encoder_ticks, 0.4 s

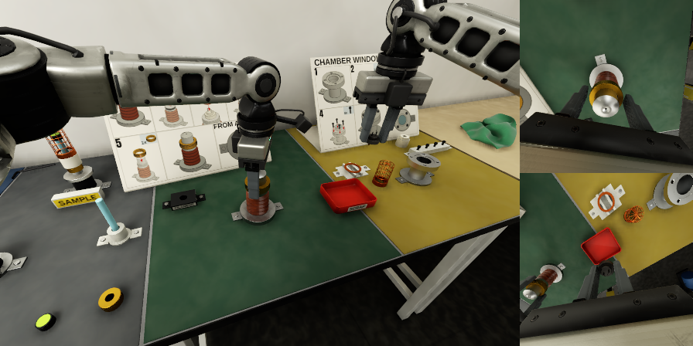R joints 100 25 -81 58 -89 106 -147, 564 -196 179, -1 0 -100, 0 -100 0, 27. L joints 104 15 -104 76 106 -84 -36, 499 42 93, 0 0 -100, -100 9 0, 64. Torso joints 347. Base. Head 5 37. Camera 127 7 395, 80 6 -60, 8 -100 0
3180,2337,1126,2708,1033,3253,379,27,3233,2214,866,2916,3252,1096,1639,64,347,0,0,2048,2100,2466

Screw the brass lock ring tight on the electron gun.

3180,2337,1126,2708,1033,3253,379,21,3261,2205,824,2913,3290,1121,2194,64,347,0,0,2048,2099,2464
